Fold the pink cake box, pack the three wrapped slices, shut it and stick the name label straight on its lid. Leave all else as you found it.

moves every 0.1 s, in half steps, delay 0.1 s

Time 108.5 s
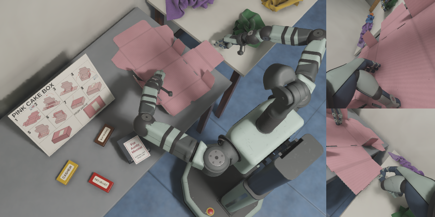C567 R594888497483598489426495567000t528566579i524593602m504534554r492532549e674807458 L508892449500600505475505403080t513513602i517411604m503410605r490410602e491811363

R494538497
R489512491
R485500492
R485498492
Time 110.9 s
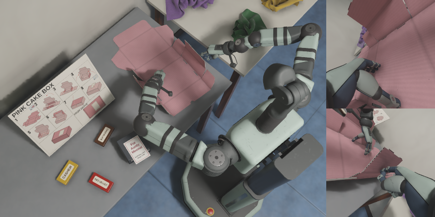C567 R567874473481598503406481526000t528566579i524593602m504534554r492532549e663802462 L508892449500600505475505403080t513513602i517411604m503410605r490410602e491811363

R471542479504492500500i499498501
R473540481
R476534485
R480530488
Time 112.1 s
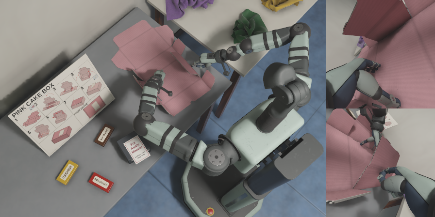C567 R561876468480598505404479521000t528566579i522585604m504534554r492532549e658801463 L508892449500600505475505403080t513513602i517411604m503410605r490410602e491810363

R514422514i501501499
R511416511i501504499e528470484
R509412511i501504499
R507422509i501505499
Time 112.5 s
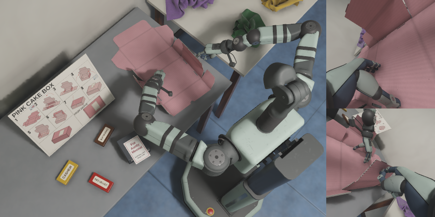C567 R564859470480598505405479521000t528566579i523588603m504534554r492532549e665795460 L508892449500600505475505403080t513513602i517411604m503410605r490410602e491811363

R501452506
hold
Lm500512503
hold
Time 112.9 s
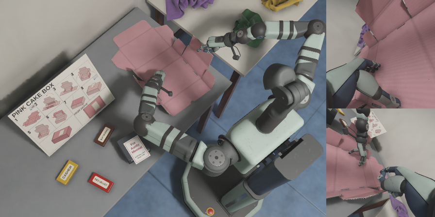C567 R565850471480598504404479521000t528566579i524592602m504534554r492532549e666792459 L508892449500600505475505403080t513513602i517411604m503410605r490410602e491811363

hold
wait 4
Rt500499502 Lm500512502
Rt499487513i498500501m500499510r500498504
Rt495462526i496498502m500509534r500498523
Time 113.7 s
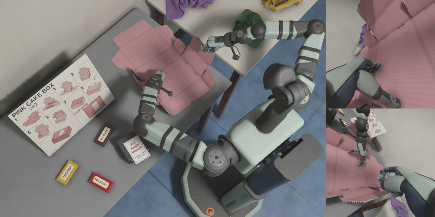C567 R565850471480598504404479521000t528564582i524593602m504533555r492532550e666792459 L508892449500600505475505403080t513513602i517411604m503410605r490410602e491811363

Rt489440525i494497502m499535549r498517547
Rt489440514m499555540r498547549
Rt489455501m499549520r498555532
Rt493475495
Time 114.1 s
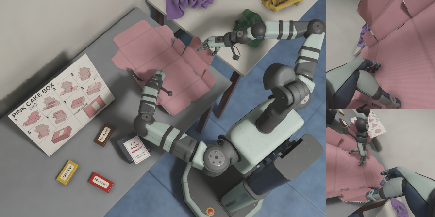C567 R565850471480598504404479521070t517501606i518590604m503579606r490566603e666792459 L508892449500600505475505403080t513513602i517411604m503410605r490410602e491811363

Rt496488497m500511499r500518499
Rr500511498
R502504488503494496500t500505501i500497501m500498500r500501499
R522514451508474485500t500510501i500494501m500493500r500496499
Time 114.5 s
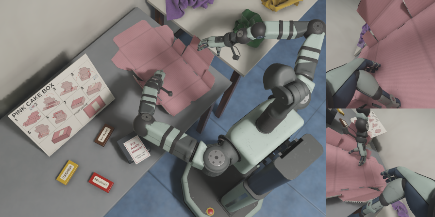C567 R566851470481598505404480519081t513491604i518589604m503589605r490587602e666792459 L508892449500600505475505403080t513513602i517411604m503410605r490410602e491811363

R540524418513456474500t500512501i500491501m500490500r500490500
R548528401516448468500t500511500i500490500m500489500r500489500
R545528408518450469500t500511500i500490500m500489500r500489500
R535534427519456473500t500510500i500490500m500488500r500489500
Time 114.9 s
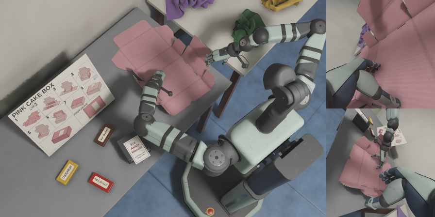C567 R576856452497599513401499485059t513505605i518577605m503576605r490574602e666788458 L508892449500600505475505403080t513513602i517411604m503410605r490410602e491811363

R520544451520464479500t500505500m500495500r500495500e471498512
R502556484523474489500t500504500i500495500m500495500r500496500e466512516
R490556503524482495500i500495500m500497500
R491534507514490498500t500506500i500497500m500498500
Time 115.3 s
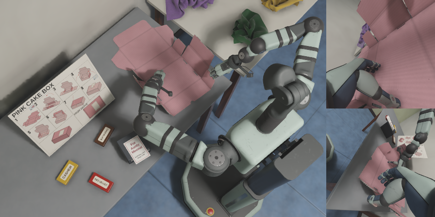C567 R578866447502596529407513466045t513511605i518569605m503569605r490568602e659789461 L508892449500600505475505403080t513513602i517411604m503410605r490410602e491811363

R494512503t500499500i500499500
Rt500499500i500499500 Lm500511502
Rt500498500m500499500
hold
hold
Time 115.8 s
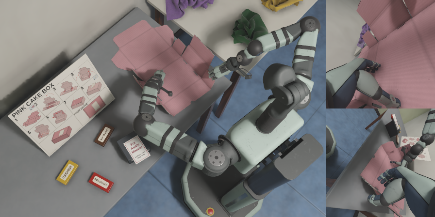C567 R578868448502595531407513465043t513512605i518567605m503567605r490567602e658790461 L508892449500600505475505403080t513513602i517411604m503410605r490410602e491811363

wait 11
R490522503511500509500
R484544504522500517500
R484552504522500517500
R484546502516500512500
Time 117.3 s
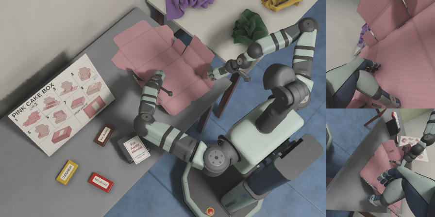C567 R576873449495591540406509466043t513512605i518567605m503567605r490567602e658796463 L508892449500600505475505403080t513513602i517411604m503410605r490410602e491811363

R484544500509502507500
R484538498
R488524500
hold
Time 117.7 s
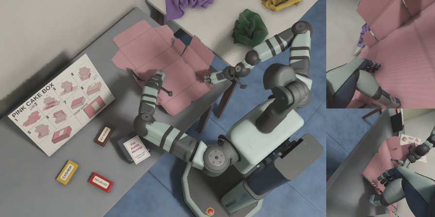C567 R573882449491589546406507467043t513512605i518567605m503567605r490567602e655802464 L508892449500600505475505403080t513513602i517411604m503410605r490410602e491811363

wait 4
R498500500
hold
hold
Rt500502500i500497500m500497500r500498500
R498500500t500505500i500495500m500495500r500495500
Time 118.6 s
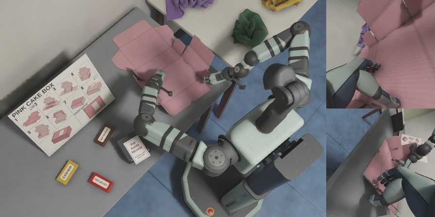C567 R573882449491589545406507467042t513512605i518566605m503566605r490567602e655802464 L508892449500600505475505403080t513513602i517411604m503410605r490410602e491811363

Ri500495500m500495500
Rt500505500i500495500m500495500r500495500
Rt500504500i500495500m500495500r500495500
Rt500505500i500495500m500495500r500495500
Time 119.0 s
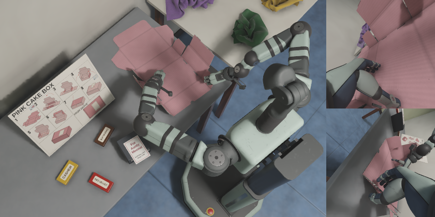C567 R573882449491589545406507467030t513517605i518560605m504560605r490561602e655802464 L508892449500600505475505403080t513513602i517411604m503410605r490410602e491811363

Rt500505500i500495500m500495500r500495500
Rt500505500i500495500m500495500r500495500
Rt500505500i500495500m500495500r500495500
Rt500505500i500494500m500495500r500495500
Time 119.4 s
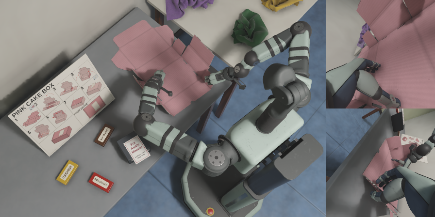C567 R573882449491589545406507467019t513523605i518554605m504554605r490555602e655802464 L508892449500600505475505403080t513513602i517411604m503410605r490410602e491811363

Rt499505500i500494500m500495500r500495500
Rt499505500i500494500m500495500r500495500
Rt500506500i500494500m500495500r500495500
Rt500506500i500494500m500495500r500495500
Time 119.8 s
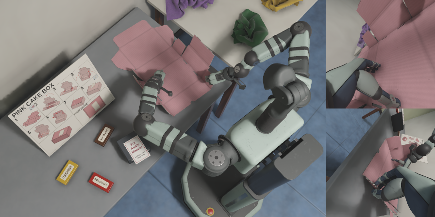C567 R573882449491589545406507467007t512528605i518548606m504548606r490549602e655802464 L508892449500600505475505403080t513513602i517411604m503410605r490410602e491811363

Rt500501500m500494500r500495500
Rt501508498i499495498m500498499r500494500
R498502500t502517493i499491496m500496497
Rt503526489i499488494m500494496r500496498
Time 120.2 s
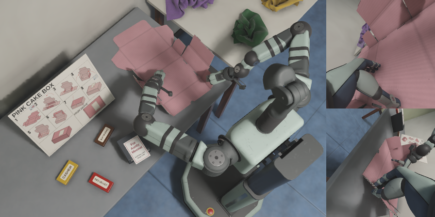C567 R573882449490589545406507467004t513529605i517545606m503547606r490545603e655802464 L508892449500600505475505403080t513513602i517411604m503410605r490410602e491811363

Rr501495497
R500504502500500498500t502521491m501494497r501493497
Rr501493497
Rr501494497
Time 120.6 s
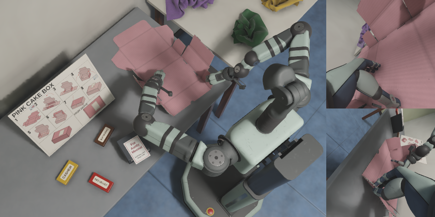C567 R573882448489588545406506466001t512532604i518544605m504547605r489546603e655802464 L508892449500600505475505403080t513513602i517411604m503410605r490410602e491811363

hold
R500502502
R497498504498502496500
R493494507497502494500
R487490510495502495500
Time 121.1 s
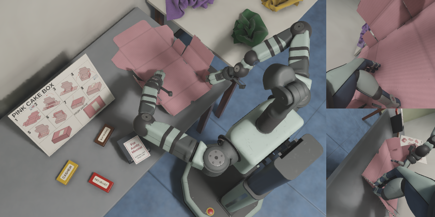C567 R572881449490589544406507466001t513532604i518545605m504547605r490546603e654801464 L508892449500600505475505403080t513513602i517411604m503410605r490410602e491811363

R481486512495502495500
R476482519493504493500
R471480526491504491500
R468482530491502491500
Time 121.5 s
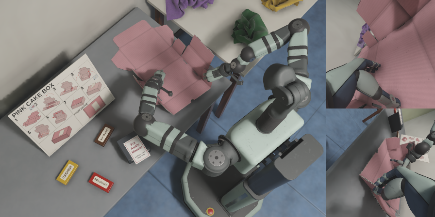C567 R568878451495592539407509466000t512532604i518543605m504546605r490546603e649796464 L508892449500600505475505403080t513512602i517411604m503410605r490410602e491811363

R466484535491502493500e474488501
R466488535491502493500
R466494535491502493500
R466500536491502493500t503520492i499493497
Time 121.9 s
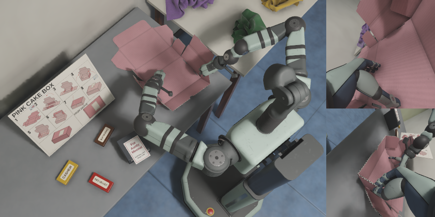C567 R563875456500595532407512465000t512532604i518542604m504545604r490545602e644793464 L508892449500600505475505403080t513512602i517411604m503410605r490410602e491811363

R470504536491502493500
R481506525495500495500 Lm501512502
hold
R495504505
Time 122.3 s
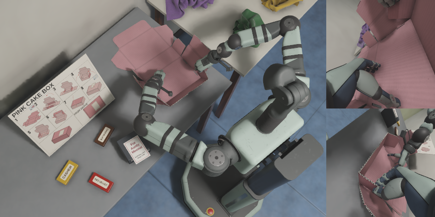C567 R559875460504596528408514464000t512532604i518542604m504544604r490545602e639793464 L508892449500600505475505403080t513512602i517411604m503410605r490410602e491811363

hold
Rt503518492i499494497m500497498
R500504498502502502500t501509497i499497499m500499499r500497499 Lm501513503
R507502489506502503500t500499500i500501500m500501500r500501500
R516502480509500505500
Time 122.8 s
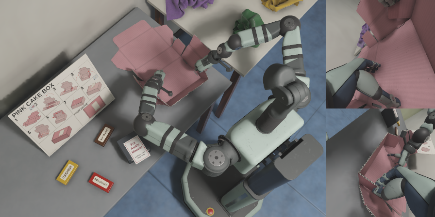C567 R560875459503595530407514465000t512530604i518542604m504545604r490545602e641793464 L508892449500600505475505403080t514512602i517411604m503410605r490410602e491811363

R521504473509500507500m500501500r500502500
R521506475509500507500t500500499i500501500m500502500
R521506477509500507500t500499500i500502500m500503500r500503500 Lm501513502
R518488480t500495500i500508500m500506501r500506500
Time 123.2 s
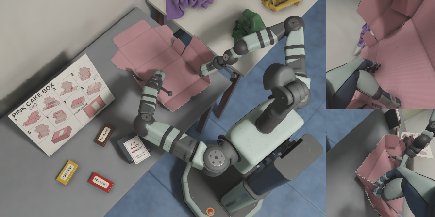C567 R565876454498593537407511466004t512529604i518544604m504547604r490547602e646794464 L508892449500600505475505403080t514512602i517411604m503410605r490410602e491811363

R516462480502500502500t500491500i500512500m500510501r500507500e523484493
R511448478500502500500t500489500i500515501m499512501r500512500e521476491
R509452479496506500500t500489500i500514501m499513500r500509500
R501462480489516505500t500489500i499513501m499512500r500511500
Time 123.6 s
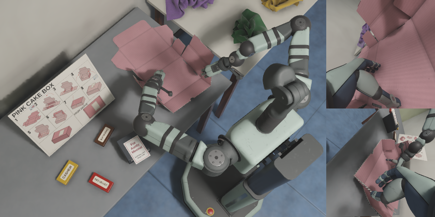C567 R568867450497593536406510467027t512519604i518559605m504559605r490558602e650790463 L508892449500600505475505403080t514513602i517411604m504410605r490410602e491811363

R493470479481526512500t500488500i499512500m500512500r500511500
R485482476474538517500t500488500i499512500m500512500r500512500
R478490472467548522500t500488500i500512500m500512500r500513500
R476498471463554523500t500488500i500512500m500512500r500514500
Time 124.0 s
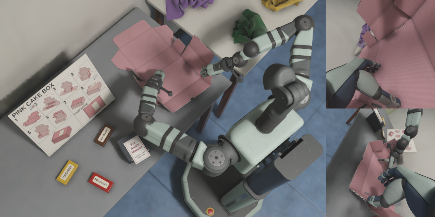C567 R566862444493598520400494493056t512505604i517574605m503574605r490572603e652789462 L508892449500600505475505403080t514513602i517411604m504410605r490410602e491811363

R476500473463554523500t500488500i500511500m500512500r500514500
R481500480472538518500t501488499i500510499m500512500r500512500 Lt502493501
Rm500509500
Ri500505499r500505499
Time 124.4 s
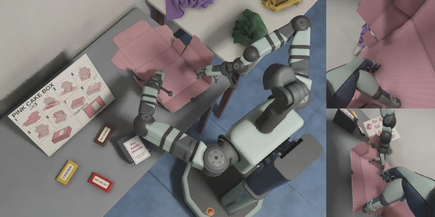C567 R563862440485599504404484522081t513491604i518586605m503588605r490587603e650791463 L508892449500600505475505403080t514512602i517411604m504410605r490410602e491811363

R498502500500500500500 Lm500513502
hold
Rr500501500
hold
Rt500498499i500502499m500501500 L500546482
Rt500492496i500509495m500506497r500503499 Lt502493502
Rt498485492i500516491m500513492r500509495
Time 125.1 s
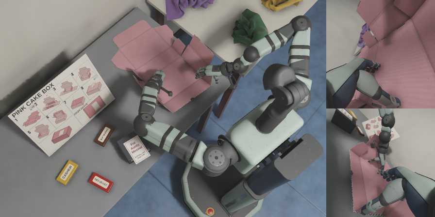C567 R563862440485599504404484522081t513488603i518590604m503591605r490590602e650791463 L508892449500600505475505403080t514512602i517411604m503410605r490410602e491811363

Rt499482488i500517489m500515490r500516490 Lt502492502
Rt499486489i500515489m500515489r500517488 Lm501513502
Rt501492492i500510491m500510492
Rr500507494
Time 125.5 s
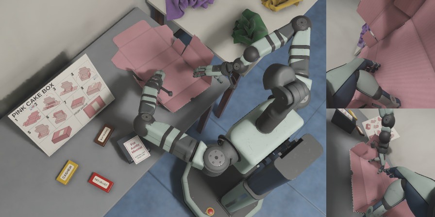C567 R563862440485599504404484522081t512470590i517607594m503608593r489608591e651791463 L508892449500600505475505403080t514513602i517411604m503410605r490410602e491811363

Ri500505494 Lt501491502
Ri500502497
hold
hold
hold
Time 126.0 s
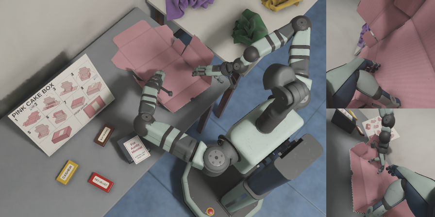C567 R563862440485599504404484522081t513469589i517610590m503610591r489611588e650791463 L508892449500600505475505403080t513513602i517411604m503410605r490410602e491811363

hold
hold
hold
Lm500514502
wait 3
Lt501491502
hold
hold
Lm501514502
hold
hold
R496502499i500499500r500499500 Lm501514503
R489510493502506504500t500503503i500496503m500496503r500496503
R482520488503510508500t500507506i500493506m500493506r500493506
R480526484503512510500t500510508i500490508m500490508r500490508
R478526487503514510500t500510507i500489508m500489508r500489508
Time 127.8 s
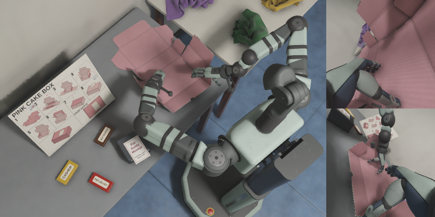C567 R560866438480598506406480527081t513474594i517604595m503604596r489605593e645793464 L508892449500600505475505403080t513512602i517411604m503410605r490410602e491811363

R478524485503514510500t500507505i500488508m500488508r500488508e457532509
R476524485503514510500i500488507m500488507r500488507e456534505 Lm501514502
R478524485503512510500t500504502i500489505m500489504r500489504e456532505
R478526485503512510500t500505503i500494503m500495502r500495502 Lt500491502
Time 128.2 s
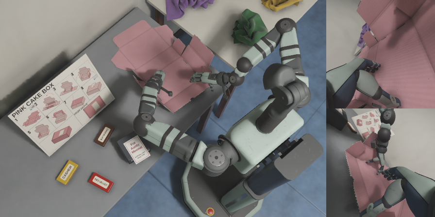C567 R556871434475596511411472535081t513482599i517590603m503590605r490590602e636800465 L508892449500600505475505403080t513512602i517411604m503410605r490410602e491811363

R478524485503512510500t500507504i500497502m500496501r500496501
R478526485503512510500t500507504m500498500
R484530488i500498501r500498500
R491532495500502504500i500497501e488510498
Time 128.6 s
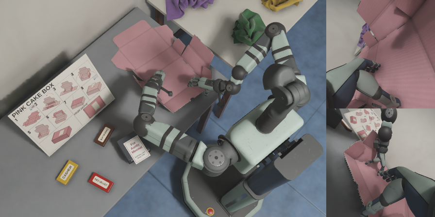C567 R552877431470594515415466541081t513489603i517587605m503586605r490587602e628807465 L508892449501600505475505403080t513512602i517411604m503410605r490410602e491811363

R496530502t500511503i500493502m500497501
R497530506t500502500i501500500m500501500 Lm501514502
R495530505500500502500i500502499m500501500
R491528509502500504500t500497499
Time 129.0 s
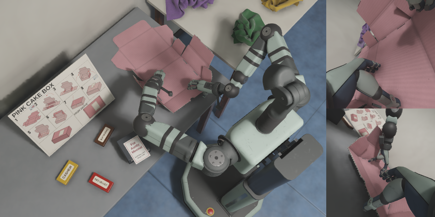C567 R552883432469594515416465541078t513495605i518585606m503586605r490586602e623807464 L508892449500600505475505403080t513512602i517411604m503410605r490410602e491811363

R488522514502498504500
R484512516500498504500
R484504516
R484496514498502496500
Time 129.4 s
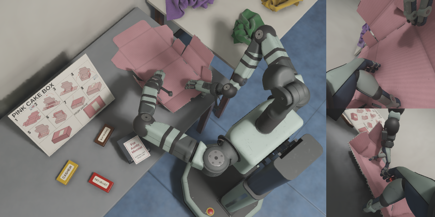C567 R549886435466593516416463540081t513493604i517586605m503587605r490586602e619807463 L508892449500600505475505403080t513512602i517411604m503410605r490410602e491811363

R486488514497504492500
R488482518495506491500e523488505 Le502520500
R488482520492508487500e502486500
R485482526492510485500 Lt500491502
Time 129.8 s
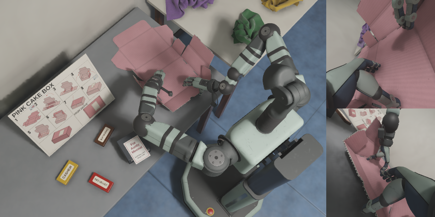C567 R547883438473595513416470544081t514491604i517586605m503587605r490586602e623805464 L508892449500600505475505403080t513512602i517411604m503410605r490410602e491811363

R484482532492512481500t499502501 Lm501515502
R477486541489516475500
R475492545485520474500t497506502
R475494543485520474500t495510503e462482487
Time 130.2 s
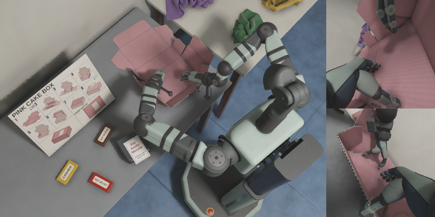C567 R543880444489599506418488556081t516483601i517586605m503587605r490586602e616800462 L508892449500600505475505403080t513512602i517411604m503410605r490410602e491811363

R480498537487516477500t494513504
R487504522492508487500t494516504
R493506511t494517505 Lt500492501
Rt495517504
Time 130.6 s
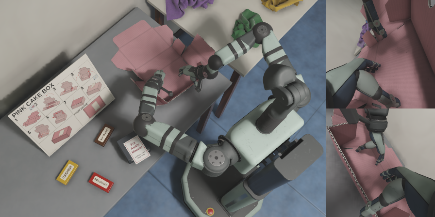C567 R541879448500600500422500562081t513488603i517586605m503587605r490586602e612798460 L508892449500600505475505403080t513512602i517411604m503410605r490410602e491811363

Rt496516504 Lm502515501
hold
Rt497514503 Lm502516501
hold
